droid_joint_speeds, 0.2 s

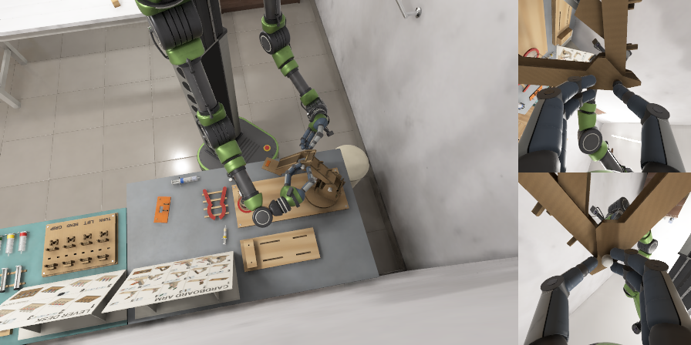R joints 25 19 56 100 -91 152, 535 -192 1069, -21 98 -1, -94 -20 -27, 17, tips 0 -19 145, 12 16 146, -12 15 146. L joints -17 1 67 146 -67 76, 500 -91 1050, 21 -98 1, 48 11 87, 24, tips 0 21 146, 12 -21 146, -12 -20 146. Torso joints 780. Base. Camera 657 -621 2096, -22 29 -93, 81 58 -1

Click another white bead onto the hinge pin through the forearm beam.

[0.00, 0.00, 0.00, 0.00, 0.00, 0.00, 0.78, 0.000, 0.000, 0.000, 0.000, 0.000, 0.000, 0.000, 0.017, 0.001, 0.00, 0.00, 0.00, 0.00, 0.00, 0.00, 0.81, 0.000, 0.000, 0.000, 0.000, 0.000, 0.000, 0.000, 0.000, 0.000, 0.000, 0.000, 0.000, 0.00]
